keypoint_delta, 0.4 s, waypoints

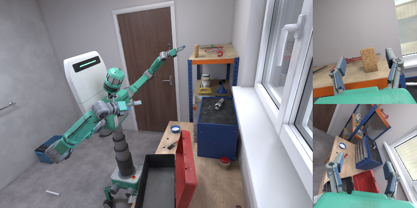R -178 430 908, 67 30 68, 71 -52 -47, 96. L 230 238 1659, 90 -34 -29, -30 2 -95, 95. Base. Camera 950, -5 43 90, 99 11 0

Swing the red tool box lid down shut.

R537498474481553465483520527 L448500518500500499501499499 B500500500
